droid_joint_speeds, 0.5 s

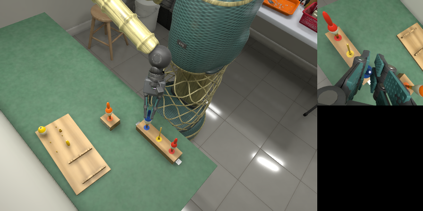R joints 119 18 70 122 -105 -56 75, 617 166 983, 44 29 -85, 58 -82 2, 13. Torso joints 571. Base. Camera 1005 439 1735, -48 -30 -82, -67 73 13

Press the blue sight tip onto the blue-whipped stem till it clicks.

[0.02, -0.07, -0.02, -0.01, 0.00, -0.05, 0.02, 1.00, 0.000, 0.000, 0.000, 0.000]
